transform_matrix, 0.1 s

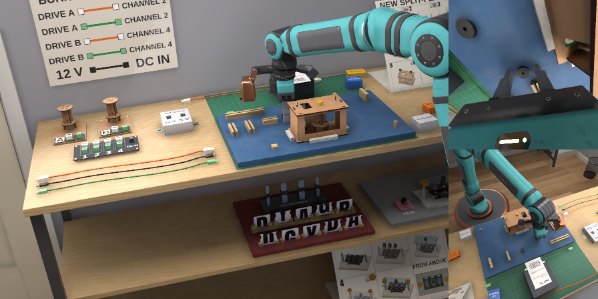R 601 498 33, 1 0 -100, -99 -14 -1, 45. Camera -995 382 808, 86 17 -48, 15 -99 -8
matrix: 0.143 -0.990 0.005 0.601 -0.990 -0.143 0.000 0.498 0.001 -0.005 -1.000 0.033; gripper: 0.045

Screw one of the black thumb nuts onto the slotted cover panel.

gripper: 0.005
